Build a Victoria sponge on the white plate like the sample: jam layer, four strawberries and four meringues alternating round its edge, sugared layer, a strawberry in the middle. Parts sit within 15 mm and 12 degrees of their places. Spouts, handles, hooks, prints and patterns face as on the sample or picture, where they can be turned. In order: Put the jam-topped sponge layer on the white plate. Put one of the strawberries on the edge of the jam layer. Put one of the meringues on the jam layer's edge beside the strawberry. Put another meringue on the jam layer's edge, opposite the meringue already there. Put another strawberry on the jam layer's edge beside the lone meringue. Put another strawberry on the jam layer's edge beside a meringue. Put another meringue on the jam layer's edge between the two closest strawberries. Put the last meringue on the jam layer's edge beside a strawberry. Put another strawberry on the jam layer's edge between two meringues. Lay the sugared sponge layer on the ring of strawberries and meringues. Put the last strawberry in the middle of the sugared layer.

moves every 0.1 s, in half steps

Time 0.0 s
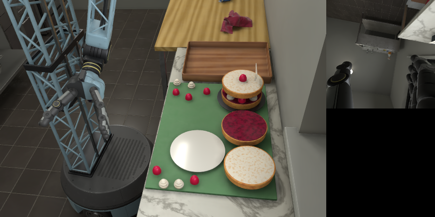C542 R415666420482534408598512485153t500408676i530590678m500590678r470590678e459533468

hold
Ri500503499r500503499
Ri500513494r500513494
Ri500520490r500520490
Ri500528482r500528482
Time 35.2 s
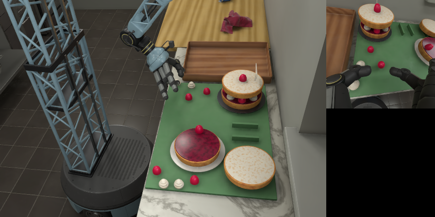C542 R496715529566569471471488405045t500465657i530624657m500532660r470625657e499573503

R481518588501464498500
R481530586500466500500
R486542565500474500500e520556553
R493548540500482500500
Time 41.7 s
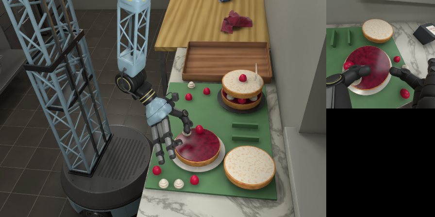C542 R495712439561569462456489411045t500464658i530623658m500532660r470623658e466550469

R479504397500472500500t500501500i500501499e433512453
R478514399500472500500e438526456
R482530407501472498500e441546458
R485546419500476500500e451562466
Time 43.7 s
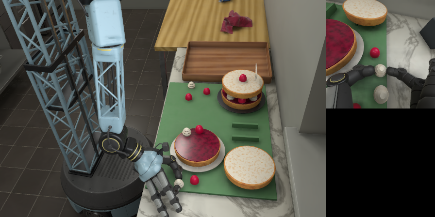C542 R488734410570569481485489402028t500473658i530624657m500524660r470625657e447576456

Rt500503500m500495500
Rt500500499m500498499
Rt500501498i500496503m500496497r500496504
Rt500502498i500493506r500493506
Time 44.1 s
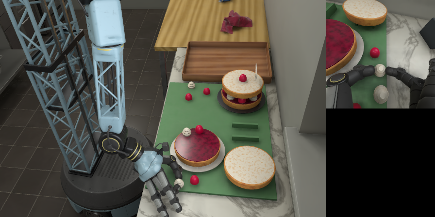C542 R488734410570569481485488402025t500473658i530623658m500522660r470624657e447576456

Rt500504498i500492506m500495498r500493506
Ri500492506r500492506
R500496500i500492506r500492506
R502484501i500492505r500492506
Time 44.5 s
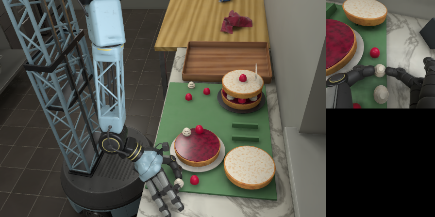C542 R488733410570569481485489402025t500473658i530614665m500521660r470615665e447575456

R505466504500502500500i500492505r500492505
R515446514500510500500i500492505r500494504
R526434525500522500500
R542442537500532500500i500494504r500495503e550428530
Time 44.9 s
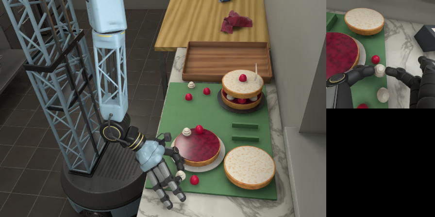C542 R491723413569568475477488403025t500473658i530605671m500521660r470607670e450564457

R552462547502536501500e564446541
R559482552502538501500e576470549
R557492550499538502500
R559500554499538502500
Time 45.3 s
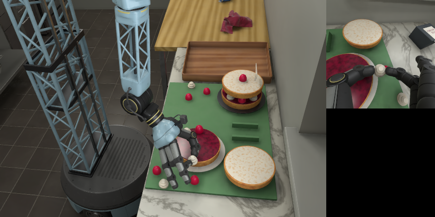C542 R502717422559569458451489413025t500473658i530601673m500522660r470603673e465556467

R561506556499538502500i500499500r500498501
R557514550499530502500
R546520539499520502500
R524518521
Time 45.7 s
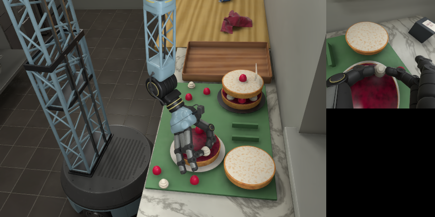C542 R513719432549569447435489425025t500473658i530600674m500521660r470602673e480557479

R508512506
R500506500
hold
hold
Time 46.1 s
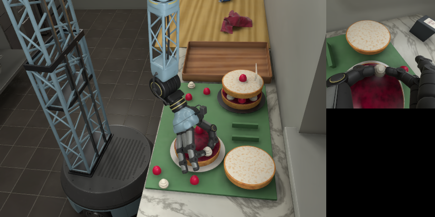C542 R515722433548569446433489427025t500473658i530600674m500521660r470602673e481559480

hold
R501504498t500503499m500496499r500499500
R501508498t500501500m500499500
R501508498t500499500m500501500r500501500
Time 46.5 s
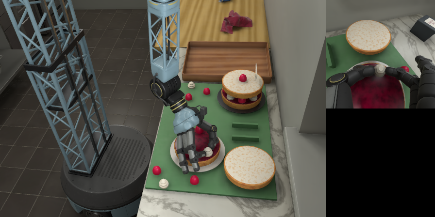C542 R515723433548569446433489427025t500473658i530600674m500522660r470600674e481560480

R500504500r500501500
Rt500498500m500501500
Rt500498500m500502500
R499488504t500496500m500503500
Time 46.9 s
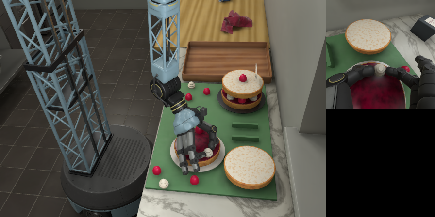C542 R515723433548569446433489427028t500472658i530600674m500523660r470602673e481560480

R496474515t500494500i500508496m500508500r500507495e507474510
R496464539500496500500t500493500i500515491m500509500r500514491e511466516
R494466565500490500500t500495500i500516490r500516489e514466521
R491474586500486500500i500515489r500515489
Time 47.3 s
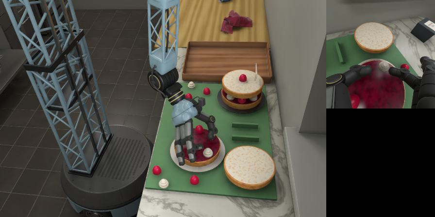C542 R514717441550569447436489424042t500466658i530612667m500531660r470613666e483554483

R487486598500482500500t500499500i500511491r500510492
R487492605500478500500i500508494r500507494
R487498605500474500500
R487500605501472498500e520512520
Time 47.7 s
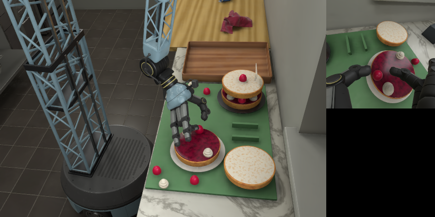C542 R512715463557569456448488415045t500465658i530624657m500533660r470623658e486552487

R487500605501472498500r500501499
R488500603500472500500
R488502603500472500500
R486502602501474498500i500500499e526522529
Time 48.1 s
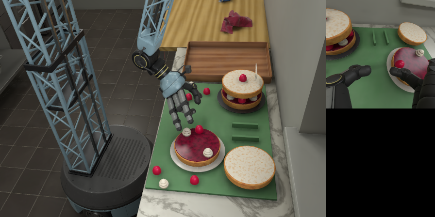C542 R509715486565569468467488406045t500465658i530624657m500533660r470624657e491556492

R488500603501474498500
R488502603501474498500i500501499
R488508603500474500500
R487520600500476500500
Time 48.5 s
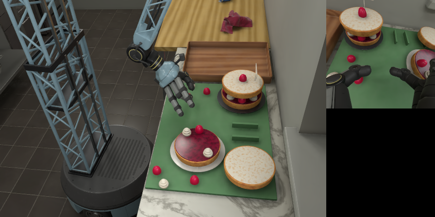C542 R507715506569569480483488402045t500465658i530625656m500533660r470624657e497561500

R489530592503480500500e526554539
R491542568503486500500
R496546542500490500500
R498536519
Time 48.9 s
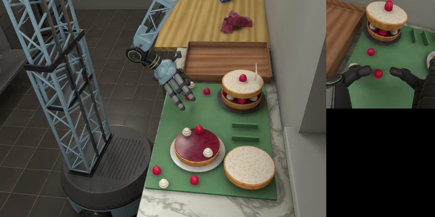C542 R505722523571569489495489401045t500465658i530625657m500533660r470624657e502573507

R498518506
hold
hold
R500500497
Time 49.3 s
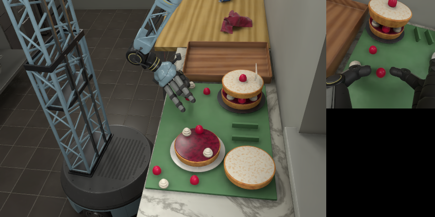C542 R505726525572569490497489401045t500465658i530625657m500533660r470624657e502576507

hold
hold
hold
R499512494t500501500m500496500
R498526489t500503500m500495500
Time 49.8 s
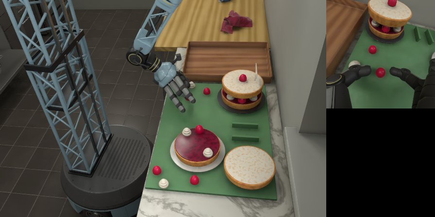C542 R505727524572569490497489401044t500465658i530625657m500532660r470624657e501576507

R499532492m500495500
R500528497t500505500m500495500
R500520500t500506500m500495500
R500512500m500495500
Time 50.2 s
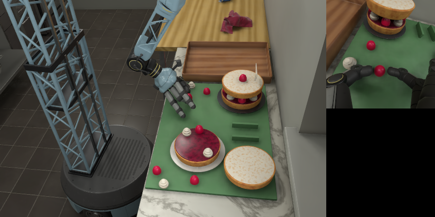C542 R505733523572569490497489401034t500469658i530625657m500526660r470624657e500582506

Rt500504500m500495500
Rt500503500m500495500
Rt500503500m500495500
R500500500t500504500m500495500
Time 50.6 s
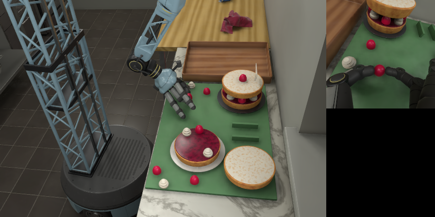C542 R505733523572569490497489401024t500473658i530625657m500520660r470624657e500582506

Rt500500499m500499499
Rt500501498i500497502m500497498r500498502
Rt500502498i500493506m500495497r500493505
Ri500493506r500493506
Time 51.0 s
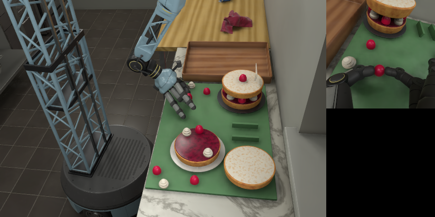C542 R505733523572569490497489401023t500473658i530622659m500519660r470622659e500582506

R500498500t500504499i500492506r500492506
R500484500i500492506m500495499r500492506
R500468497i500492506r500492506e504468501
R501446488500506500500i500492505r500492505e504446498
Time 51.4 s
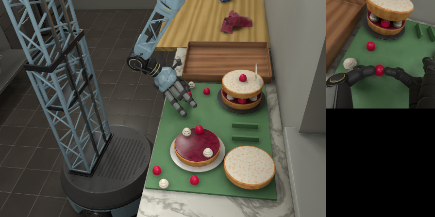C542 R505730523571569490497489401022t500474658i530613666m500518660r470613666e501579506

R506428475500514500500i500492505m500495498r500492505e499426492
R513424452499522502500i500493504r500492505
R517432430497528500500i500493504r500493504
R519454414497532500500
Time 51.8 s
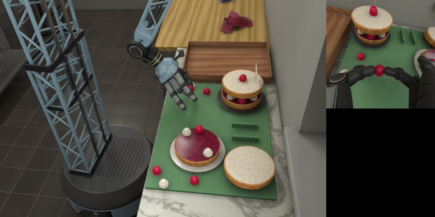C542 R507715513569569479482488402021t500474658i530604672m500518660r470603672e499562502

R521472406496536502500
R523486402496536502500e485460484
R523494402496536502500e488472489
R523500405496538502500e490478490
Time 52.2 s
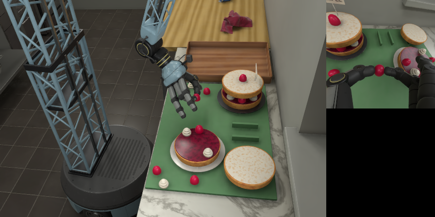C542 R511711492560569460458486411021t500474658i530601673m500518660r470601673e495553498

R522502404496538502500e492482491
R522500404496538502500
R523500402496538502500
R524504401498536503500
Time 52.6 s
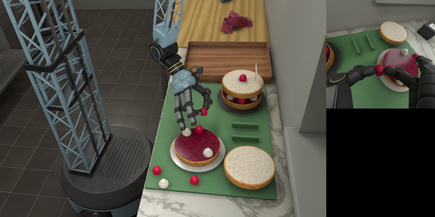C542 R515711473548569445437484424021t500474658i530601673m500518660r470601673e493550495

R525508399498536503500
R523516402496532502500
R520526410496528502500
R515538434499520502500
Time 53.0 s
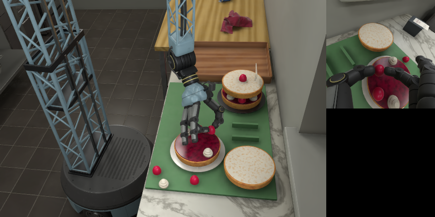C542 R520715449530568433419481444021t500474658i530601673m500518660r470601673e492552494

R510540460499512502500
R502532484499506502500
R502516497
R499506502
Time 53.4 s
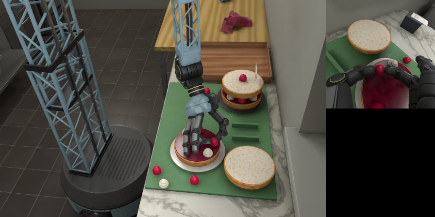C542 R521721444526568432416481449021t500474658i530601673m500518660r470601673e493559494

hold
hold
hold
R500504500t500502499m500498499
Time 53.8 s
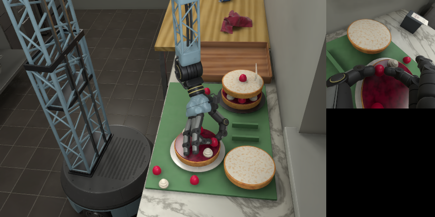C542 R521721444526568432416480449021t500474658i530601673m500518660r470601673e493559494

R501508498t500501500m500499500
R501508498t500499500m500501500
R500504500
R499504502t500498500m500501500
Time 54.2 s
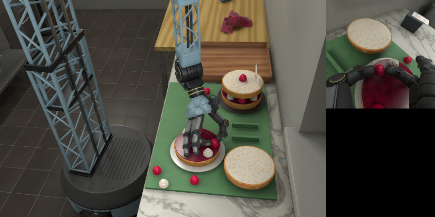C542 R521722443526568431416481449023t500473658i530601673m500519661r470601673e493561493

R499500502t500498500m500501500
R496486499t500494501i500502499m500506500r500502499e502490504
R491472496t500491500i500512493m500511499r500513492e497470500
R471458488501496498500t500491500i500516490m500512500r500518489e484458485
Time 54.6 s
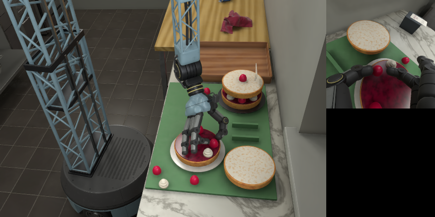C542 R520719443526568432416481449036t500467658i530607670m500527660r470608669e493558494

R446454479501494498500t500495499i500516489r500517488e465452464
R421462469502490497500t500499500i500513490m500504500r500511491e444462441
R406474462502486497500i500509493r500506494e431472428
R399486462502482497500t500501500i500506495r500505496e425486427
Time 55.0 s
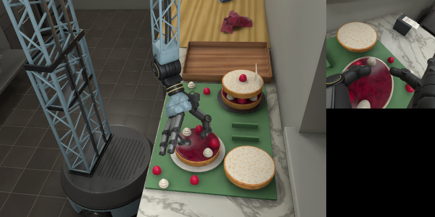C542 R503711436533569435421483442045t500465658i530623658m500532660r470622658e482549483

R398496463504482495500
R398506463504482495500
R400512460504482495500i500502498
R406530462504484495500
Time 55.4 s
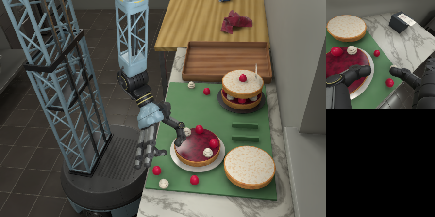C542 R481713428543569442429486431045t500465658i530622659m500533660r470625657e465550468

R416546469504486495500
R443556480502488497500e449560462
R468556489501492498500e471560478
R488540496e487544490
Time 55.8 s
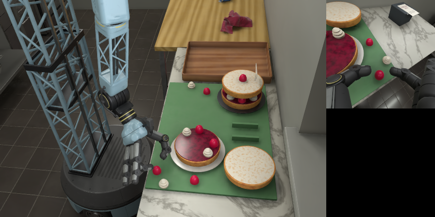C542 R471725425548569446434488426045t500465658i530622659m500533660r470625657e453561459

R496518499e495520496
Re500504500
R500500500
hold
